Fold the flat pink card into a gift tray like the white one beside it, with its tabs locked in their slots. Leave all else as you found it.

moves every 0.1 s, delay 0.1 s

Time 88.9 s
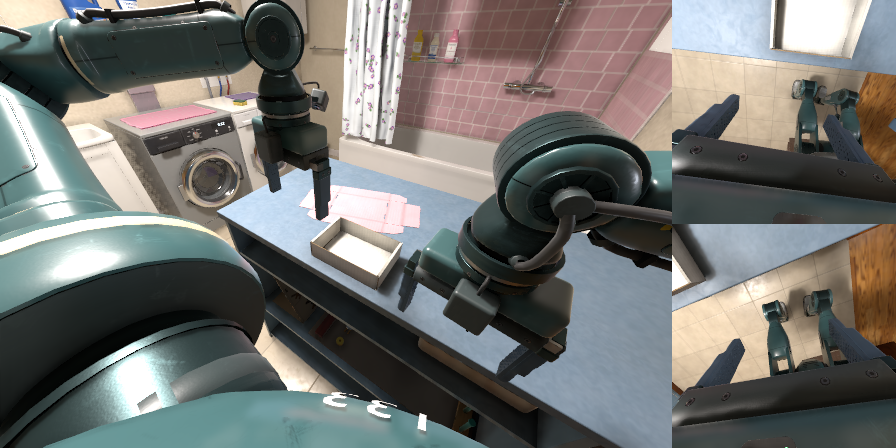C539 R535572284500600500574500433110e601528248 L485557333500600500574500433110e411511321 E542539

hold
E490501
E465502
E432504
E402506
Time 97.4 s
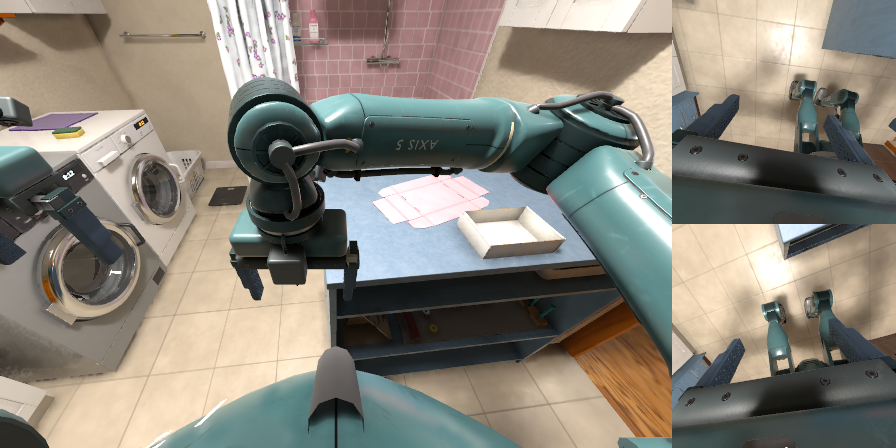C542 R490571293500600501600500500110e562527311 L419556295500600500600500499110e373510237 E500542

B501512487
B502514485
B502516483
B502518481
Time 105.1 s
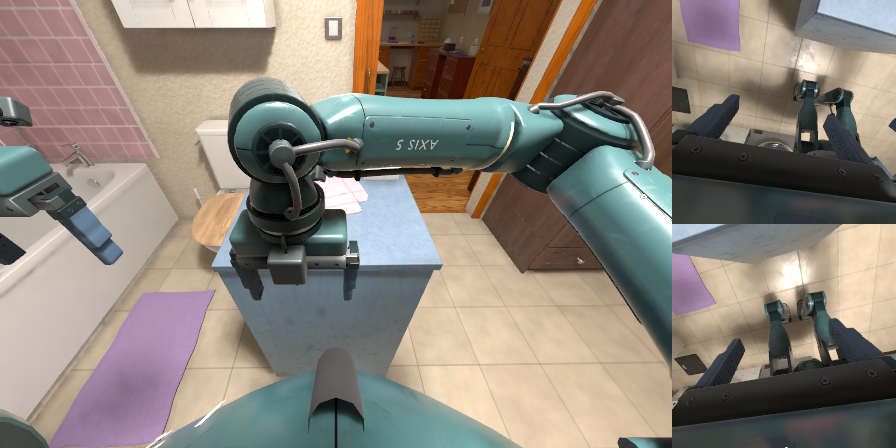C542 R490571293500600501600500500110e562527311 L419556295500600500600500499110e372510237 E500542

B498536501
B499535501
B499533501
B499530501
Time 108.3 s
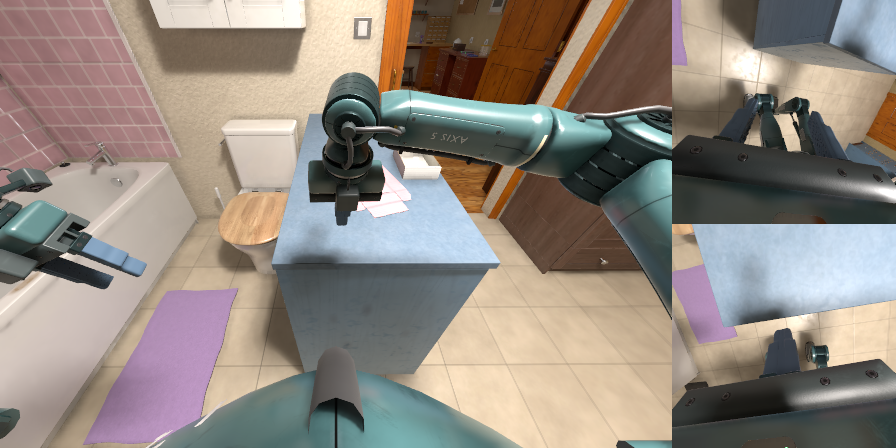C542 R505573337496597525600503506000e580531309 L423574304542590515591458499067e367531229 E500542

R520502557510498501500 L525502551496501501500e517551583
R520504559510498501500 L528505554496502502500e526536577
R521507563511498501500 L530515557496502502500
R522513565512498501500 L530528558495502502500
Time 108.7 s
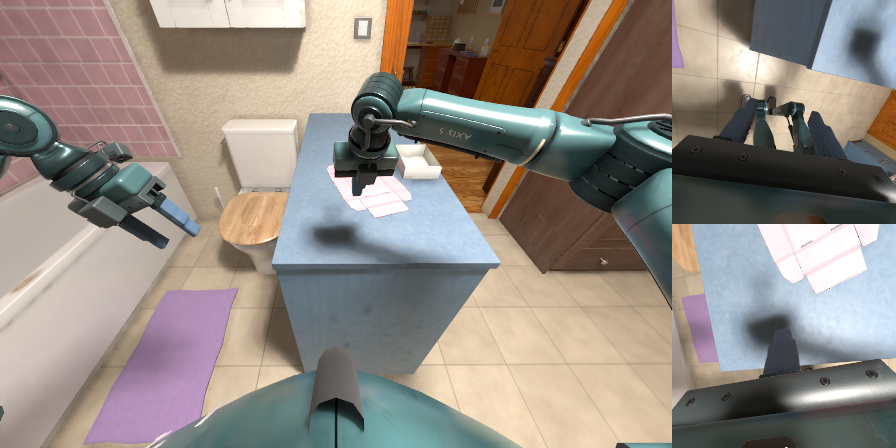C542 R513574363494592539600503509000e583533308 L434575326540591508592460500067e373553264 E500542

R521519563511498500500 L528539554496502502500
R520523560511498500500 L523539543497502502500
R518528556511499501500 L513526526
R516532551510499501500 L505511512
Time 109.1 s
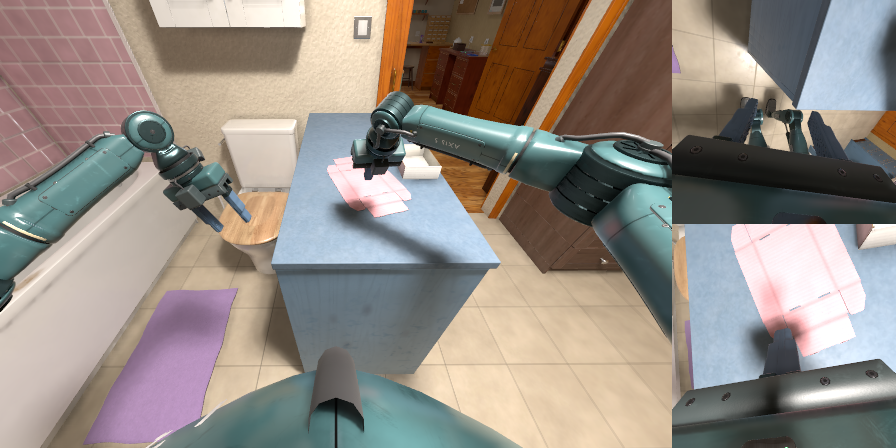C542 R523581391492585553599501512000e581539309 L446589348538593500593462500067e389562286 E500542

R514533545508499500500 L500503504501500500500
R511533540507499500500
R508531533507499501500 L500500500500500500500
R506524523505500501500
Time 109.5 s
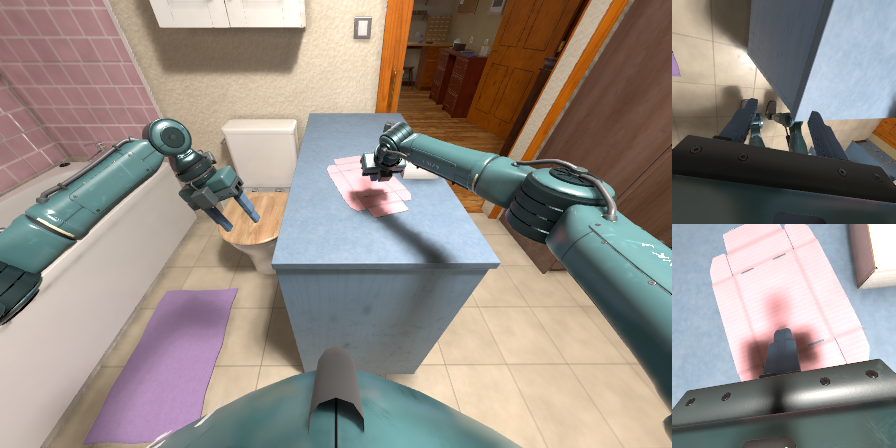C542 R531596411491578562599500514000e570549311 L447592352538593500593462500067e392563288 E500542

R502512511503500500500 L500500500
hold
hold
R499500500
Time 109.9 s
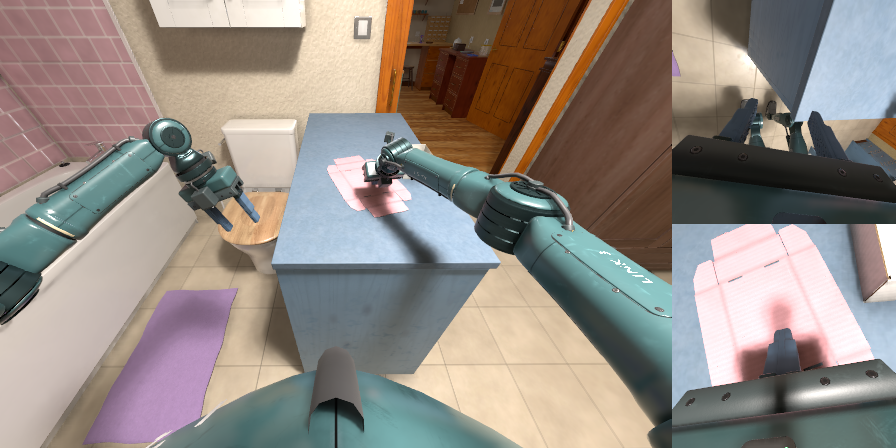C542 R532602417491575566599499514000e563553311 L447592352537593500593463500067e392563289 E500542

R499501500
R499503500
R500505500
R500506500
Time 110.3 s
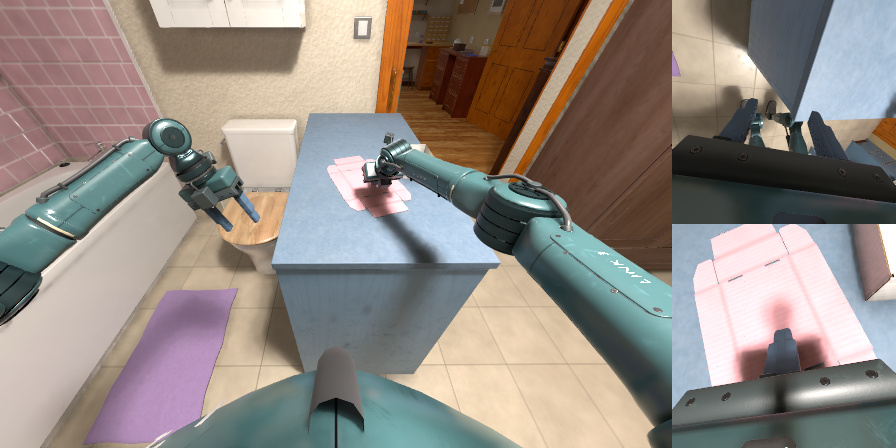C542 R532603417491575566599500514000e563553311 L447592352538593500593462500067e392563289 E500542

R499506500
R499505500
R500500500
hold
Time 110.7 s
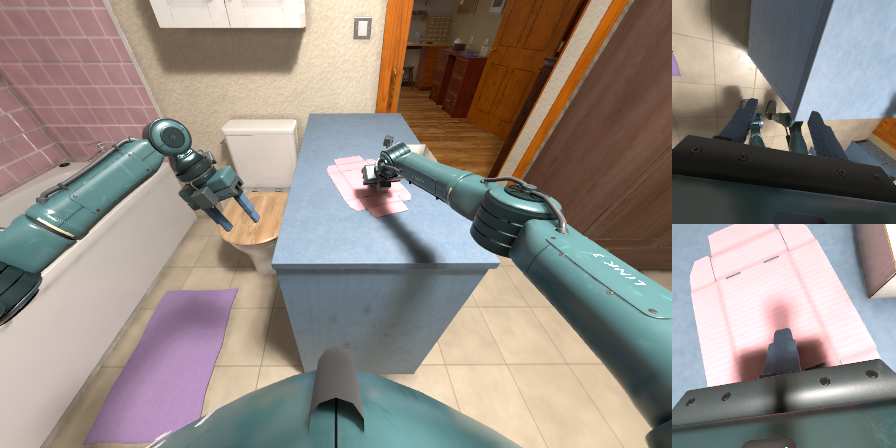C542 R532605418491574566599500514000e562554311 L447592352537593500593463500067e392563289 E500542

hold
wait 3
R504504500500501500500 L498500499
R506507500499501500500 L495501498
R501508494495501500500
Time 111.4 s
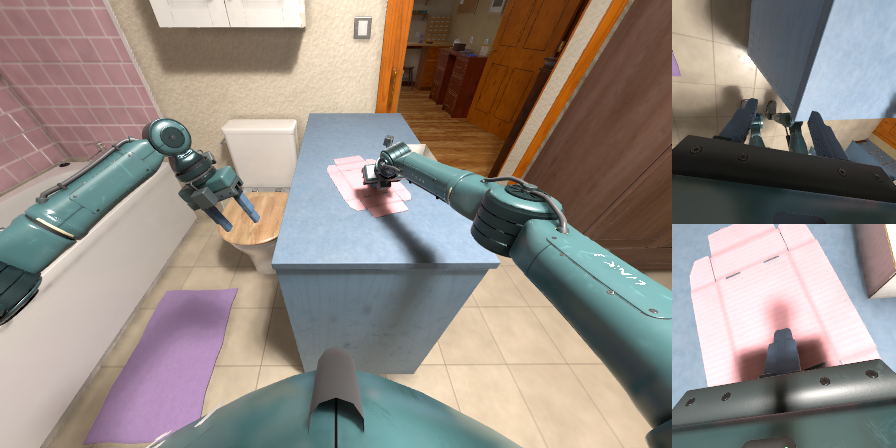C542 R532604418491574566599500514000e562554311 L447592351537593500593463500067e392563288 E500542

R493508487491501499500
R485508479488501498500
R478508473486501498500 L500500501
R474509469484501498500
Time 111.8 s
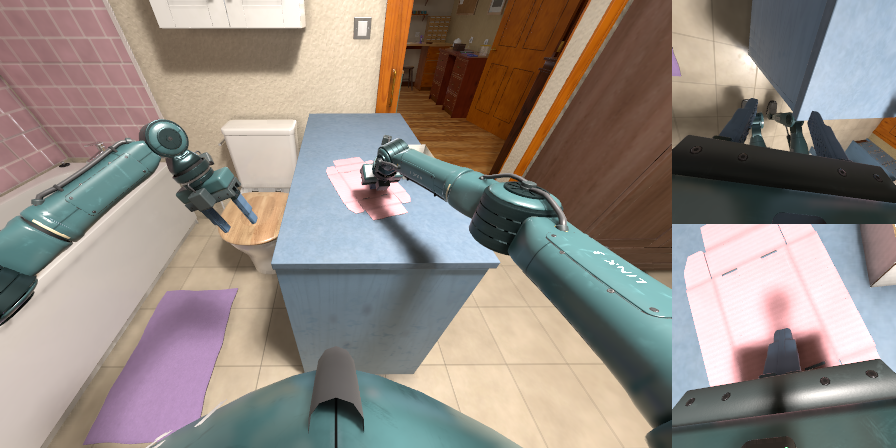C542 R530605414493580559599500512000e561553311 L446592351537593500593463500067e391563288 E500542

R470509466483501498500
R468509463483501498500
R466508460482501499500
R465508458483501499500
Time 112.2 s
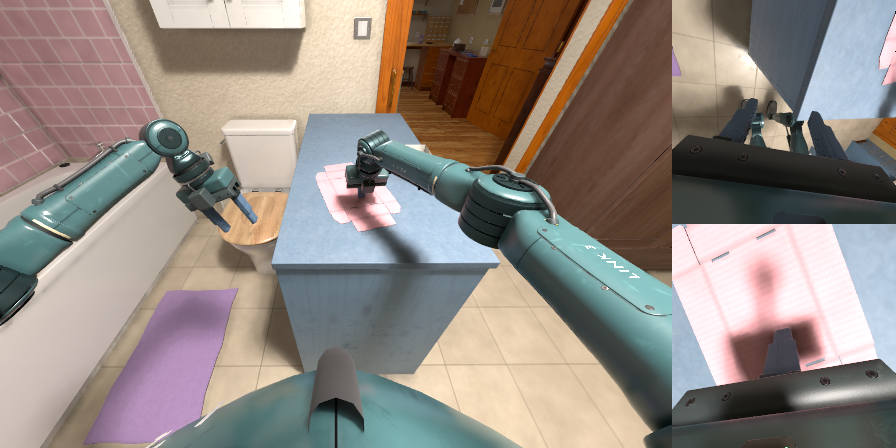C542 R519605400496592540599500510000e556550312 L446592351537593500593463500067e391563288 E500542

R464508457484501498500
R465508456484501498500
R464508455485501499500
R465507455487501499500
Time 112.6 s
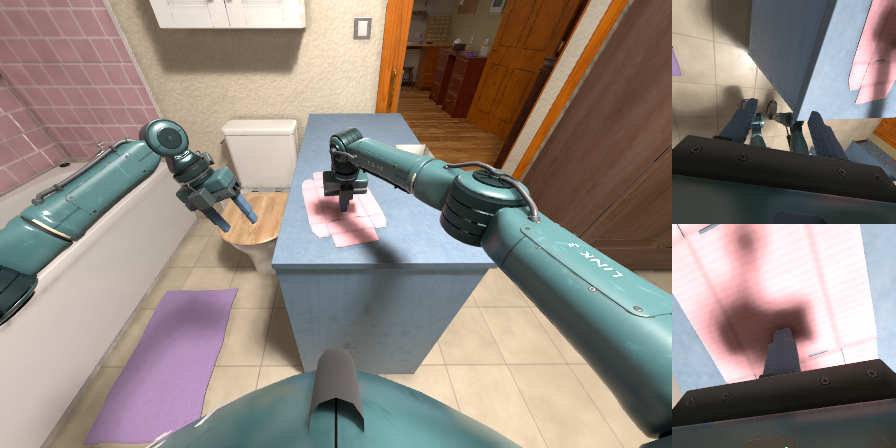C542 R504606383499598518600500509000e548549311 L446592351537593500593463500067e391563288 E500542

R466507457488501500500
R468507460491501500500
R470507463494501500500
R472506466
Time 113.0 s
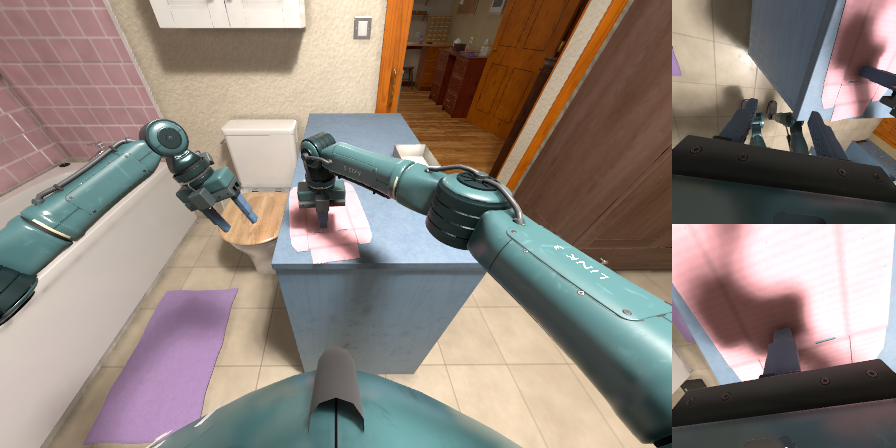C542 R491606365500600503600500507000e543549311 L446592351537593500593463500067e391563288 E500542

R475506471
R480506476
R484506480
R490506488
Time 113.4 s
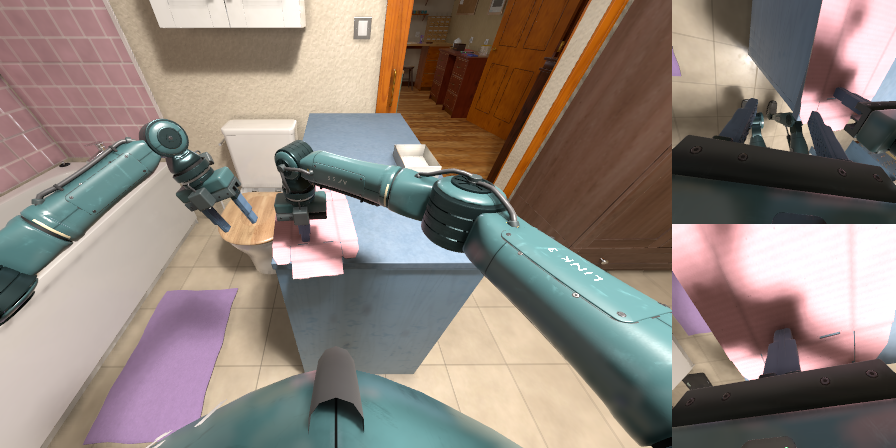C542 R481606354500600501600500506000e542550310 L446592351537593500593463500067e391563288 E500542

hold
R498506497
hold
hold
R498497498
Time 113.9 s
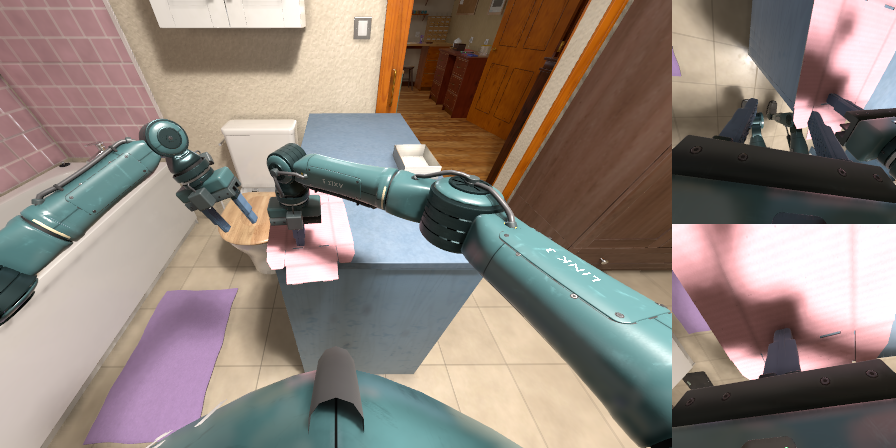C542 R479606351500600501600500506000e541550310 L446592351537593500593463500067e391563288 E500542

R500490502
R508486521504495501500
R516489540508489502500
R519498549509487502500
